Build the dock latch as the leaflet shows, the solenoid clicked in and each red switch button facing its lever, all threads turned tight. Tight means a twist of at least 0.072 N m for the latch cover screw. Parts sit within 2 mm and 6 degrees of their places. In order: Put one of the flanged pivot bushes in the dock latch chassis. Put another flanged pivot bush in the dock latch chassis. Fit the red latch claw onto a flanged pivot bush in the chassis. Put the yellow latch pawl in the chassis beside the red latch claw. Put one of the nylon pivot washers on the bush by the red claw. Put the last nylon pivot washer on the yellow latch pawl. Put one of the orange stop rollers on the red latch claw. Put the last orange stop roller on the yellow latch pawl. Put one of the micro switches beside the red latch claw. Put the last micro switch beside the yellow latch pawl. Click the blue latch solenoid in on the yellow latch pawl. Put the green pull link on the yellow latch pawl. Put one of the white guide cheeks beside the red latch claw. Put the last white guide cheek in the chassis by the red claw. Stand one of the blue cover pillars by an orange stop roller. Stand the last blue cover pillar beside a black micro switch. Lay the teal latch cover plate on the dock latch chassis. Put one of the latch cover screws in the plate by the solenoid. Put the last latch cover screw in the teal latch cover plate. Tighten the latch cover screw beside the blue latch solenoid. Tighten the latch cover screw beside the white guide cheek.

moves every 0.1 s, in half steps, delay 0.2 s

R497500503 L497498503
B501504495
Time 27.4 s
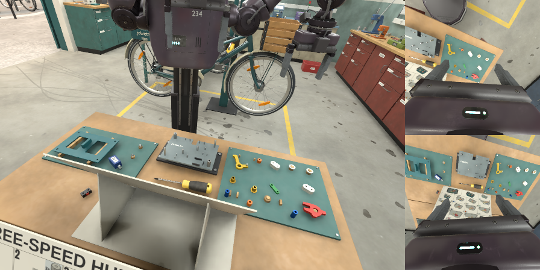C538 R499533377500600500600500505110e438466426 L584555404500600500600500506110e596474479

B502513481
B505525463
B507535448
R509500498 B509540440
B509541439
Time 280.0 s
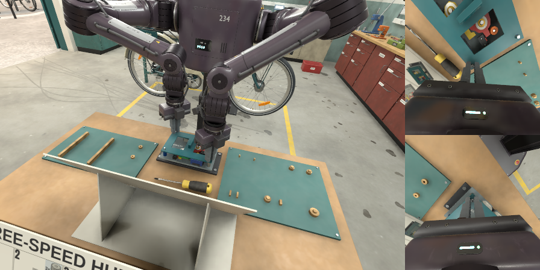C538 R482623410500600500588500548008e415526419 L517623373500600499588500548008e575507377

R499500502500522500500 L499500504500524500500
hold
hold
R499500502500500500507 L499500504500498500507
hold
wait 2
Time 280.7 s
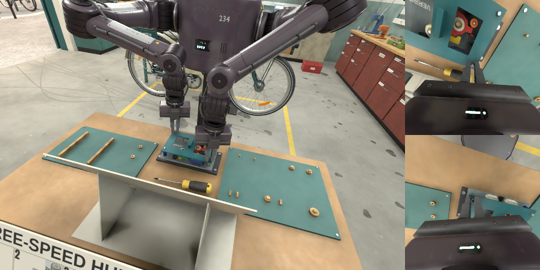C538 R482623410500600500600500509008e415529419 L517623373500600500600500509008e572504378

hold
R501498502
R501498502500492500500 L502498501500490500500
R501498502500450500500 L502498501500450500500
R501498502500408500500e503482497 L501498502500408500500
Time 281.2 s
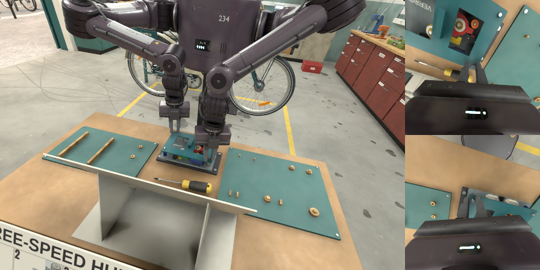C538 R482623410500600500600500509015e414529419 L516623374500600500600500509015e572504378

R501500502500388500500 L501498502500388500500
R502500501498384499500 L502498501500384500500
R501498502498384499500e505478497 L502500501500384500500
R501498502500384500500 L499500502498384499500
R499500502499386502500e512478493 L499498502498386499500
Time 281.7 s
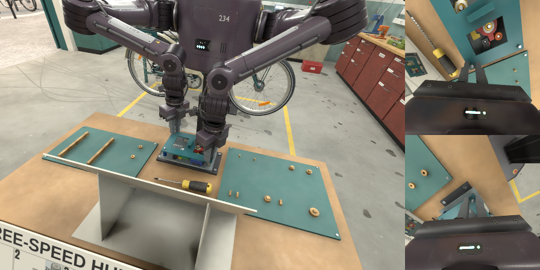C538 R482623410500600500562500579015e416525419 L517623374500600501562499579015e577511376

R499498502500386500500 L501498502500386500500e511524497
R501498502500384500500 L501500502500384500500
R501500502500384500500 L499498502500384500500
R499498502500384500500e514476496 L501500502500386500500
R501498502500384500500 L501500502500384500500
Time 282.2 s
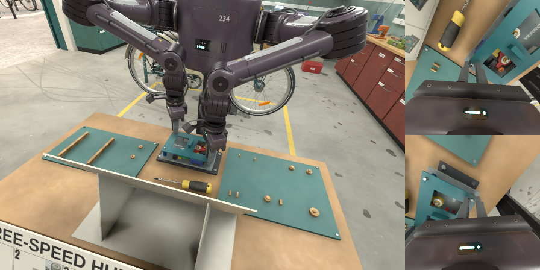C538 R482623410500600500457500590015e418519417 L516623373500600500457500590015e581519375

R502498501498384499500 L501498502500384500500e506522500
R501500502500386500500 L499498502500386500500
R499500502500384500500e513474498 L499498502500384500500
R499498502500384500500 L499500502500384500500e500510500
R501498502500384500500 L501500502501384498500e492498500
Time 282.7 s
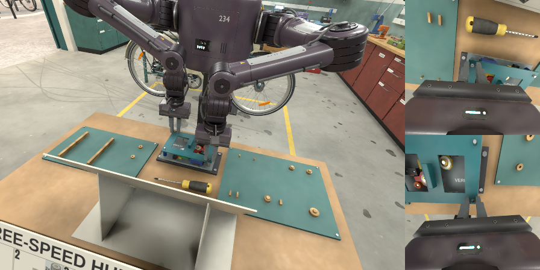C538 R482623410500600500400500502015e422513416 L517623374500600500400499502015e585526375

R501500502500386500500 L499498502501384498500
R499500502500386500500 L499498502500386500500e496500501
R499498502500384500500e500496500 L501498502500386500500
R499498502500384500500 L501498502500384500500e496496501
R499500502500386500500e491508502 L499500502500384500500e497498497
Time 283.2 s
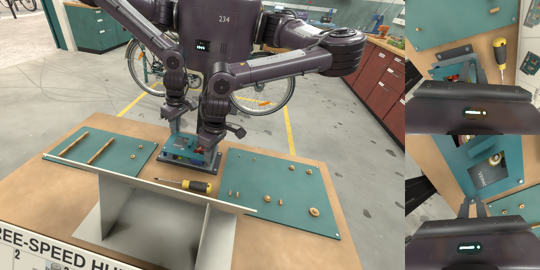C538 R482623410500600500453500412015e427505415 L516623373500600500453500412015e585527375

R499498502500384500500 L499498502500386500500e496506501
R499500502500384500500 L501500502500384500500e498498499
R502500501500386500500 L502500501500384500500
R501498502500394500492 L499498502500394500492
R501498502500434500500 L501500502500434500500e501508498
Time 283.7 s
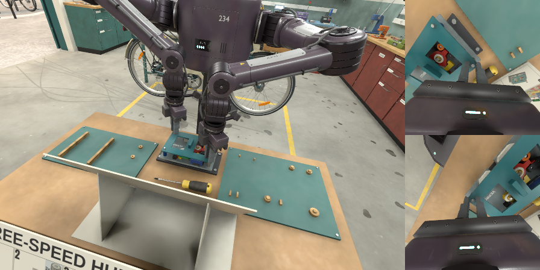C538 R482623410500600500559500419015e427504415 L517623374500600500559500419015e585527375

R501498502500476500500 L499498502500476500500
hold
hold
hold
hold
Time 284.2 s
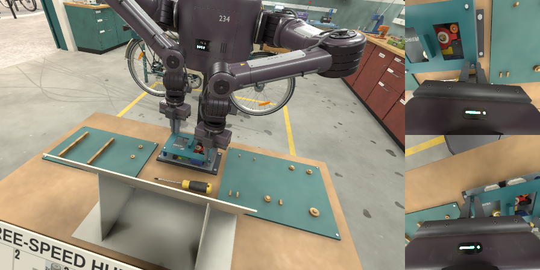C538 R482623410500600500591500459008e430501415 L517623373500600500591500459008e585528375

R499500502500500500497 L499498502500500500497
hold
hold
R499500502500550500500 L499498504500550500500
R499500502500600500500 L499498504500600500500
R499500502500614500500 L499500504500614500500
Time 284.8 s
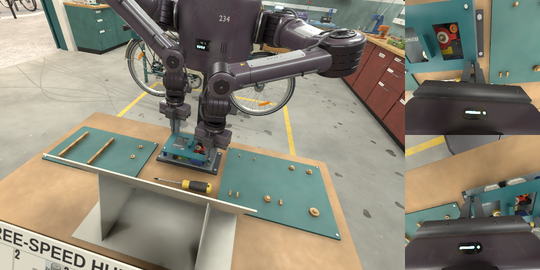C538 R482623410500600500591500459008e430501415 L517623373500600500591500459008e585528375

R499500502500614500500 L499500504500614500500e490474499
R499500502500616500500 L499500504500616500500
R499500502500616500500e482524503 L499500504500616500500
R499500502500614500500 L499500504500616500500
R499500502500614500500 L499500504500616500500e485470502
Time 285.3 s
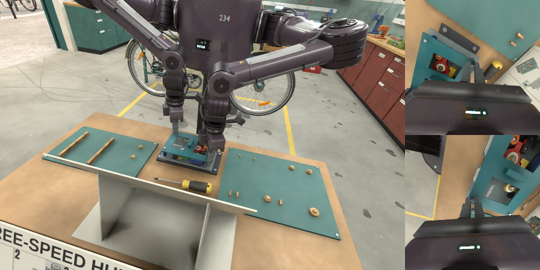C538 R482623410500600500511500401008e424509416 L517623373500600500511500401008e583523375

R499500502500616500500 L499500504500616500500
R499500502500616500500e489522503 L499500504500616500500
R499500502500616500500 L499500504500614500500
R499500502499616502500 L499500504500614500500
R499500502499616502500 L499500504500616500500e480472504
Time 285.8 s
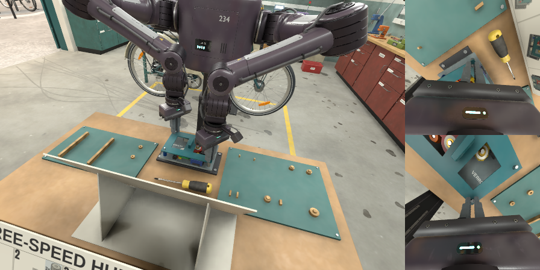C538 R482623410500600500416500446008e420515417 L517623373500600500416500446008e580515376

R499500502500614500500 L499500504500616500500
R499500502500616500500e488518505 L499500504500616500500
R499500502500616500500 L499500504500616500500e491492502
R499500502499614502500 L499500504502614501500e505508497
R499500502499614502500 L499500504502614501500
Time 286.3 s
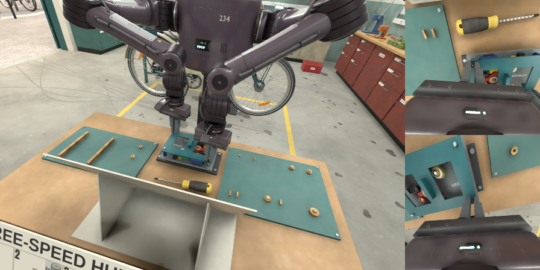C538 R482623410500600500414500551008e417521418 L517623373500600500414500551008e575507377

R499500502500616500500 L499500504500616500500e496504499
R499500502498616499500e495510503 L499500504500616500500e503510497
R499500502500616500500e502492499 L499500504500614500500e501504498
R499500502500616500500 L499500504501614502500e496498501
R499500502500614500500 L499500504502616501500e500500500
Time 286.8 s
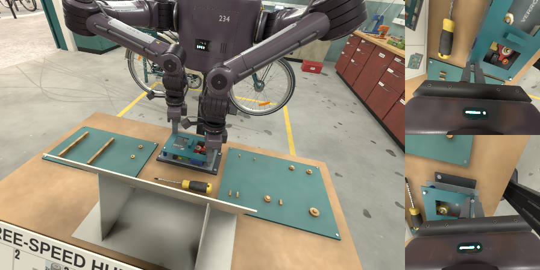C538 R482623410500600500507500600008e415526419 L517623373501600500507500600008e575508377

R499500502500614500500e502498499 L499500504500616500500
R499500502500616500500e505492497 L499500504500614500500
R499500502500608500500 L499500504500608500500
R499500502500566500500 L499500504500568500500
R499500502500522500500
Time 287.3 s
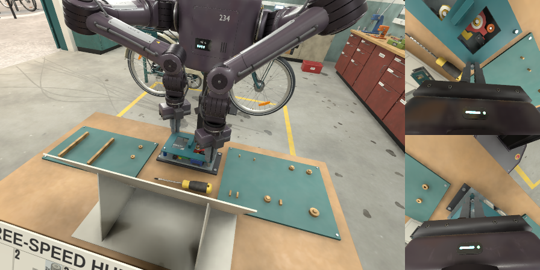C538 R482623410500600500592500538008e415526419 L517623373500600500592500539008e572504378

hold
hold
R499500502500500500507 L499500504502500501507
hold
L499498504
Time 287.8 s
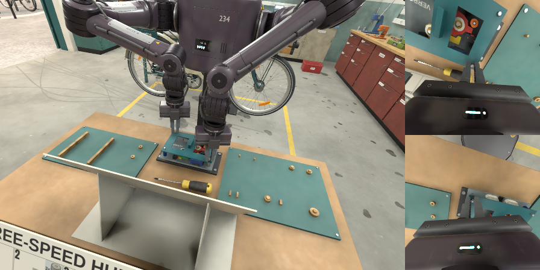C538 R482623410500600500600500510008e415527419 L517623373500600499600500509008e571502379

hold
hold
hold
R501498502500474500500e507490496 L502500501500472500500
R501498502500426500500 L502500501500426500500
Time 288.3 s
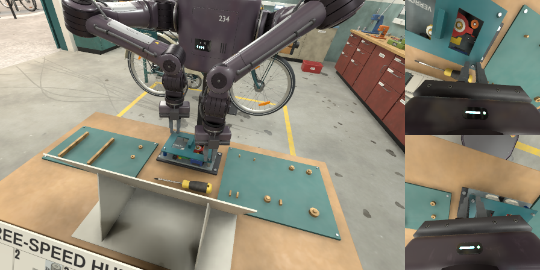C538 R482623410500600500600500509015e415528419 L516623374500600500600500509015e571502379

R502498501500394500500 L502500501500394500500
R502500501500386500500e506478495 L502498501500384500500
R501500502498384499500 L501498502498384499500
R499498502498384499500 L501498502498384499500
R499498502500386500500e512476495 L501500502500386500500
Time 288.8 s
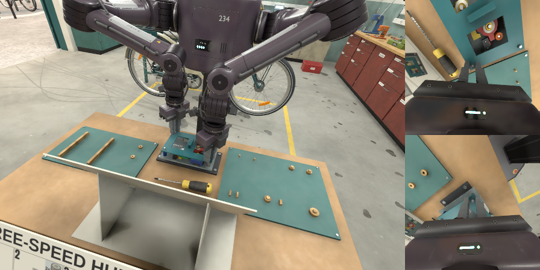C538 R482623410500600501562500579015e416523418 L517623373500600500561500579015e575508377

R501498502500384500500 L499500502500386500500
R501500502500384500500 L499500502500384500500
R501500502500384500500e512478495 L501498502500384500500e511524497
R499498502500384500500 L502498501500384500500
R499498502498384499500 L501498502500384500500
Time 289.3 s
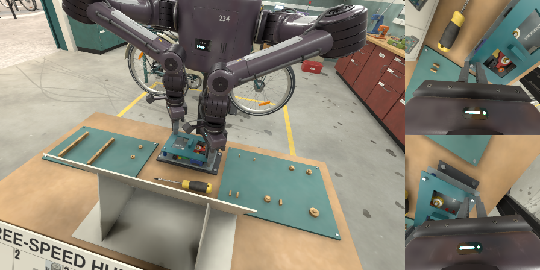C538 R482623410500600501457500590015e419518417 L516623374500600500457500590015e580517375

R501500502498386499500e516474496 L499500502500384500500
R501498502500386500500 L499500502500384500500
R501498502500384500500 L501498502500386500500e506522500
R501498502500384500500 L501498502500386500500
R499498502500384500500 L499498502500384500500
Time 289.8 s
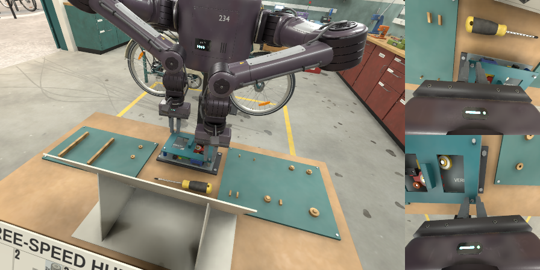C538 R482623410500600500400500502015e423510416 L517623374500600500400500502015e584524375

R499498502500384500500e502494501 L499500502501384498500e497502497
R499500502500384500500 L499500502501384498500e492496498
R499500502500384500500e504494499 L499498502500384500500e496494499
R501498502500386500500e496504501 L501498502500384500500e498498499
R501498502500386500500 L501498502500386500500
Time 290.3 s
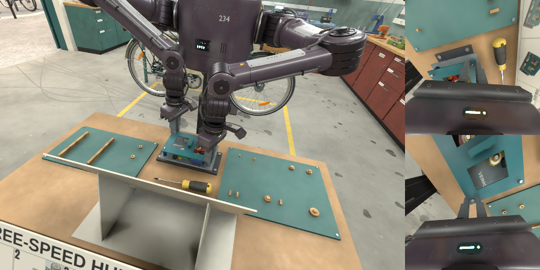C538 R482623410500600500454500411015e426506415 L516623373500600500454500411015e585527375

R500500500500384500500e496504501 L499500502500384500500e497500497
R500500500500384500500 L501500502500384500500
R499500502500386500500e502496499 L499498502500386500500e496500499
R501498502500386500500e515476498 L501498502500386500500e494496498
R501498502500410500485 L501498502500410500485
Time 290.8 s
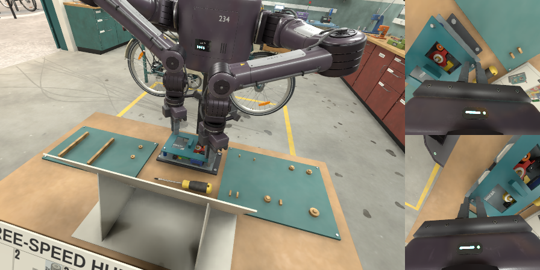C538 R482623410500600500558500419015e426506415 L516623373500600500559500419015e585528375

R501498502500458500500 L501500502500458500500
L501500502
R499500502500500500500 L499498502500500500500
R499500502
R499500502500500500500
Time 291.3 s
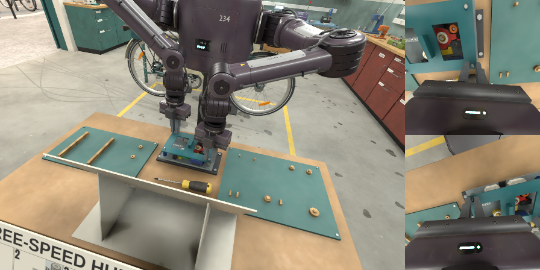C538 R482623410500600500591500458007e429502415 L517623373500600500591500459009e585528375

hold
hold
R499500502500550500500 L499498502500550500500e492488500
R499500502500598500500 L499498502500598500500
R499500502500614500500 L499498502500614500500e490476499
R499500502500614500500 L499498504500614500500
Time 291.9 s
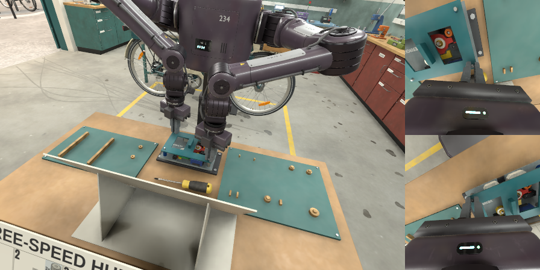C538 R482623410500600500577500436007e428503415 L517623373500600500577500436008e584527375

R499500502500616500500 L499498504500614500500e487476500
R499500502500616500500e484524504 L499498504500616500500
R499500502500616500500 L499498504499616502500
R499500502500614500500 L499500504499616502500e487472502
R499500502499614502500 L499500504500616500500
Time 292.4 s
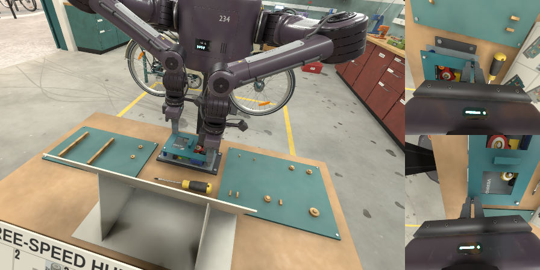C538 R483623410500600500478500403007e423511416 L517623373500600500478500402008e582520375

R499500502499616502500e489522501 L499500504500616500500
R499500502500616500500 L498500506500616500500
R499500502500616500500 L498500506500616500500e480472504
R499500502500616500500 L498500506500616500500
R499500502498616499500e493520504 L498500506500616500500e487486502
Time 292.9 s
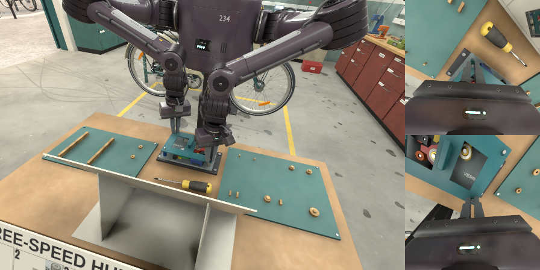C538 R482623410500600500403500476007e419517417 L517623373500600500403500476008e578513376

R499500502499614502500 L498500506500614500500
R499500502500614500500 L500500506500614500500e498502499
R499500502500616500500 L500500506502616501500
R499500502500616500500e495518503 L501500504502616501500e498502499
R499500502500616500500 L501500504500616500500e496502499
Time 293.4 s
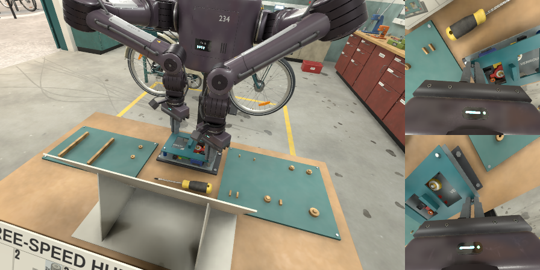C538 R482623410500600500435500576007e416523418 L517623373500600500435500576008e575508377

R499500502500616500500e502498499 L501500504500614500500e501506498
R499500502500616500500e503494497 L501500504500616500500e502506499
R499500502499614502500 L501500504500616500500e498504499
R499500502500614500500e502500499 L501500504500614500500e501508498
R499500502500616500500e502494499 L501500504500614500500
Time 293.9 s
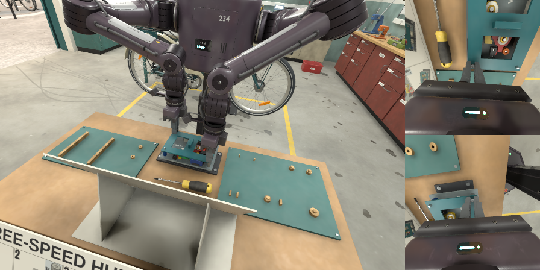C538 R482623410500600500539500592007e415525419 L517623373500600500539500592008e575508377

R499500502500616500500 L499500504501616498500
R499500502500608500500 L499500504501608498500
R499500502500566500500e500508500 L499500504500566500500
R499500502500522500500 L499500504500522500500
hold
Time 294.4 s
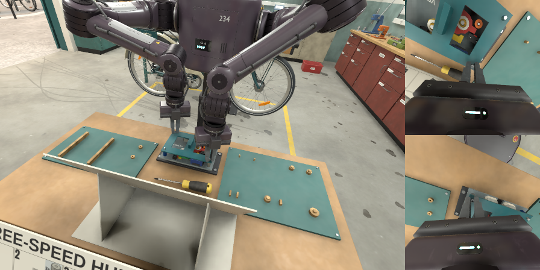C538 R482623410500600500599500514007e415528419 L517623373500600500599500514008e572504378

hold
R499500502500500500510 L499500504500500500510
R499500502500500500508 L499500504500500500507
hold
hold
R499498502500490500500 L500500500500490500500
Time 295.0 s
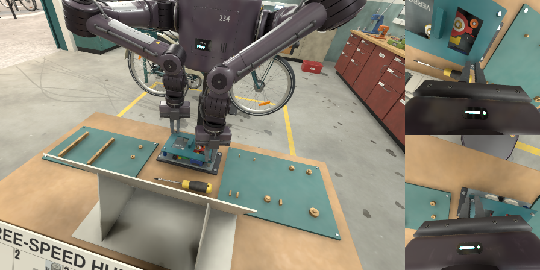C538 R482623410500600500600500509016e415527419 L517623373501600500600499509016e571503378

R501498502500450500500 L500498500500450500500
R501498502500408500500 L500498500500406500500
R501498502500388500500e510480495 L502500501500388500500
R501500502500384500500 L502500501500384500500
R502500501498384499500e507478496 L503498503500384500500
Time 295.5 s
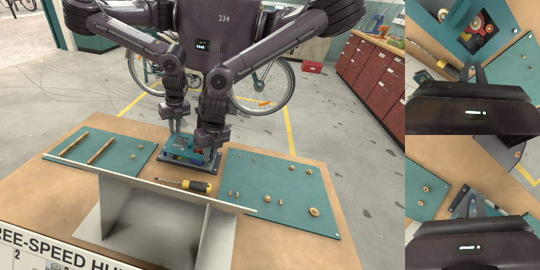C538 R482623410500600501584500554015e415526419 L516623373500600500584500554015e574506377

R501498502498386499500 L501498502500384500500
R501498502500386500500 L499500502500384500500
R499500502500384500500e509476497 L501500502500386500500
R500500500500384500500 L501498502500386500500
R501498502500384500500 L501498502501384498500
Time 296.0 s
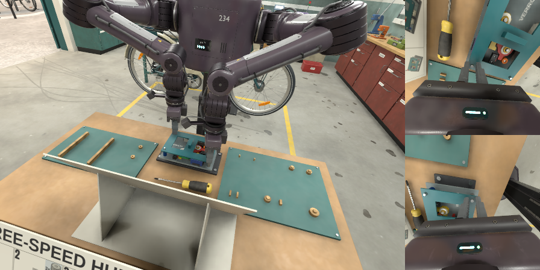C538 R482623410500600500489500599015e418520417 L516623374500600501489499599015e580515376

R501498502500384500500e514478496 L502500501501384498500
R499498502500384500500 L499500502498384499500
R501498502500384500500 L499500502498384499500e504522499
R501500502500386500500e516476496 L501498502500384500500
R501500502498386499500 L501498502500384500500
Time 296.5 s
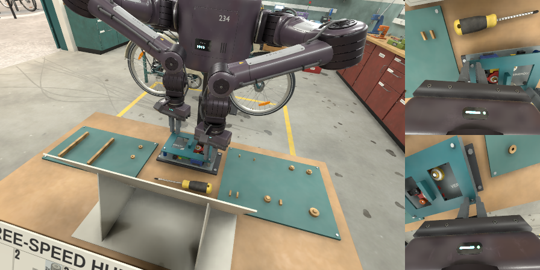C538 R482623410500600500406500534015e421514416 L516623374500600500406500534015e583524375

R499500502500384500500 L499500502500386500500e500516500
R499498502500384500500e511488499 L501500502500384500500e496502499
R501498502500384500500 L499498502500384500500
R499500504500384500500e504492501 L499498502500386500500e497500497
R499500502501386498500 L501500502500386500500e496494499
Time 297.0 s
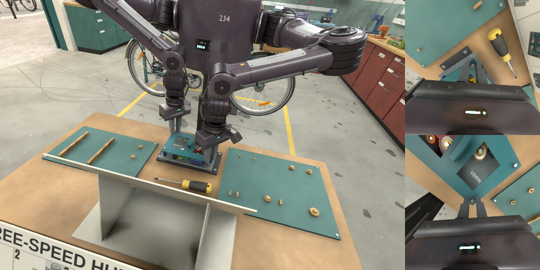C538 R482623410500600500427500431015e425508415 L517623373500600500427500431015e585527375

R500498500500384500500e496502501 L499498502500384500500e496498499
R502498501500384500500 L499498502500384500500e494500500
R501500502500384500500e496508501 L499500502500384500500
R499498502500386500500 L499498502500384500500e498502499
R499498502500386500500 L501498502502384501500e500500500
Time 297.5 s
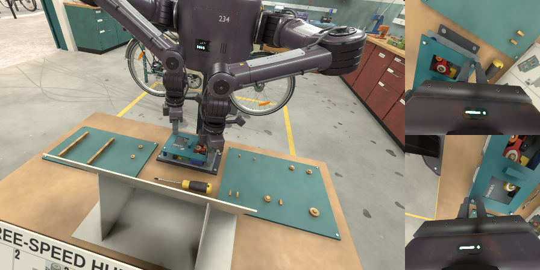C538 R482623410500600500529500404015e426506415 L516623373500600500529499404015e584527375

R499498502500392500485 L501498502500394500485
R501500502500432500500 L501500502500434500500
L501500502500476500500
hold
R499498502500500500500
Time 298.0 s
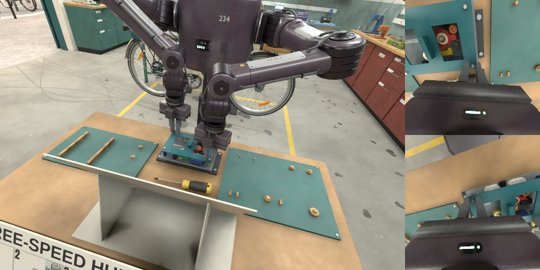C538 R482623410500600500591500458015e429503415 L517623374500600500591500458015e585529375

hold
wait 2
R499498502500550500500 L499498504500550500500e494486498
R499498502500598500500 L499500504500600500500
R499498502500614500500 L499500504500614500500e490478499
R499498502500616500500 L499498504500614500500
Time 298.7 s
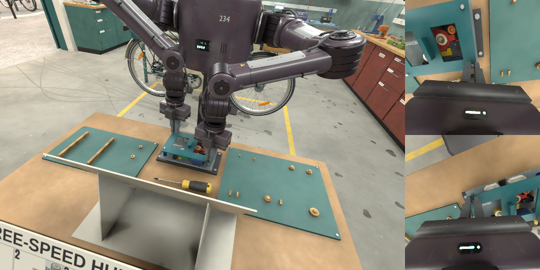C538 R482623410500600500583500445008e428504415 L517623373500600500584500445007e585528375

R499498502498616499500 L499498504500616500500e492474500
R499498502498614499500 L499498504500616500500
R499498502500616500500 L499498504500616500500e487472500
R499498502500616500500 L499498504500614500500
R499498502500616500500 L499500504500616500500e485472502
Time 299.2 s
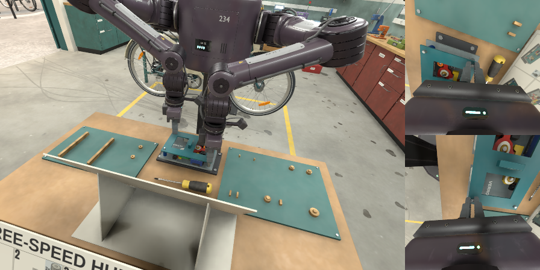C538 R482623410500600500489500401008e422512416 L517623373500600500489500401007e582522375

R499500502500614500500 L499500504500616500500
R499500502500614500500e491520503 L499500504500616500500
R499500502499616502500 L499500504500616500500
R499500502499616502500 L499500504502616501500e482470505
R499500502500616500500 L499500504502616501500
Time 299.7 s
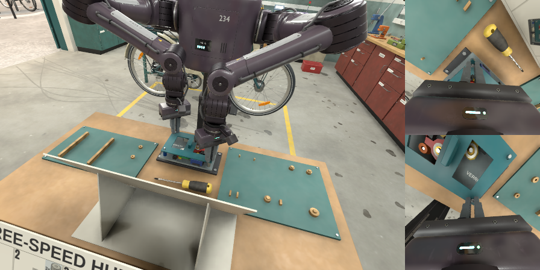C538 R482623410500600500406501465007e418518417 L517623373500600500406500465007e579514376

R499500502500616500500 L499500504500616500500e489486503
R499500502500616500500 L499500504499616502500
R499500502500616500500e495516503 L499500504499616502500e498502499
R499500502500616500500 L499500504500616500500e499506498
R499500502500616500500e500506500 L497500503502616501500e499506498
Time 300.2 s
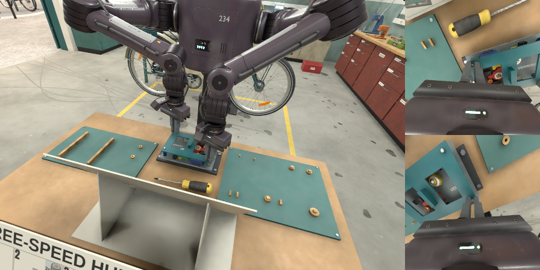C538 R482623410500600500427500568007e416525418 L517623373500600500427500568008e575507377

R499500502500616500500e502496499 L497500503500616500500e498500499
R499500502500616500500 L499500504500616500500e498500499
R501500502500616500500e498508501 L501500504500616500500e498504499
R501500502500616500500e502494499 L501500504500616500500e498500499
R501500502500616500500 L501500502500616500500
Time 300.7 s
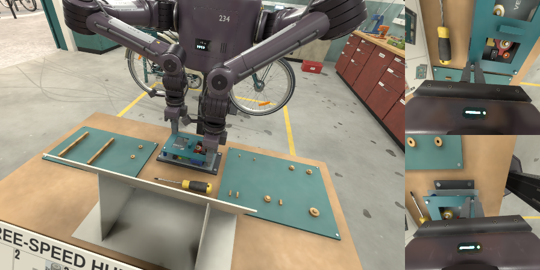C538 R482623410500600500528500596008e415526419 L516623373500600500529500596008e575508377

R499500502500616500500e497512503 L501500502500616500500
R499500502500608500500 L502500501500608500500
R499500502500568500500 L500500500500568500500
R500500500500524500500
hold
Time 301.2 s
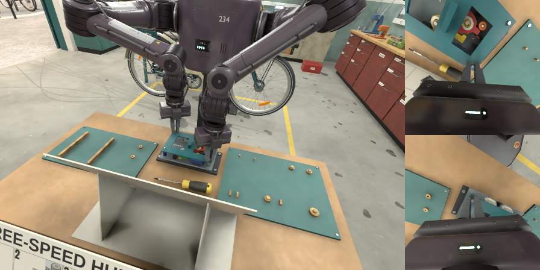C538 R482623410500600500598500520007e415528419 L517623374500600500598500520008e572503379

hold
R500500500500500500511 L500500500500500500511
hold
hold
hold
hold
